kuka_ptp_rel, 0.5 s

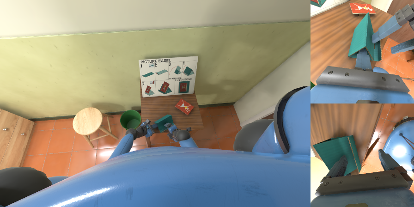R joints -10 -29 98 6 -44 -103, 308 -158 778, 41 15 -90, -85 -31 -43, 94. L joints -29 -6 66 73 -35 84, 364 -79 780, 29 -78 -56, -94 -34 0, 0. Torso joints 796. Base. Camera 88 -11 1701, 44 -8 -89, -19 -98 0

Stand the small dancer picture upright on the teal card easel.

R: PTP_REL {A1 3.14, A2 -2.65, A3 5.22, A4 0.85, A5 -3.06, A6 10.07}
L: PTP_REL {A1 3.04, A2 -7.73, A3 18.31, A4 -19.00, A5 -7.06, A6 19.08}
L: GRIP(40.0)
SET_base({forward 0.4, left 0.1, turn_left 0.02})
